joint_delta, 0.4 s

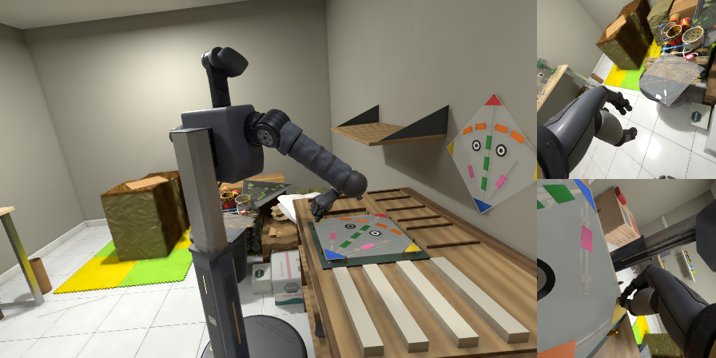R joints 26 46 -49 89 98 -103 -144, 322 -220 897, -13 41 -90, -97 15 21, 0, tips 15 41 124, 16 54 126, 7 43 72, -10 40 64, -21 39 58. L joints 69 77 -83 122 53 -108 134, 400 439 1064, 0 0 -100, 0 -100 0, 33, tips 15 -23 125, 24 -71 126, 6 -71 125, -10 -40 66, -21 -39 59. Torso joints 842. Base. Camera -640 -823 1427, 71 65 -27, 65 -76 -11

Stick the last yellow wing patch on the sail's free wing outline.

R498496498490494503491500t501502499i501497499m500500500r500500500l501500499 L500499500499500499500501t500500500i500500500m500500500r500500500l500500500 B500500500
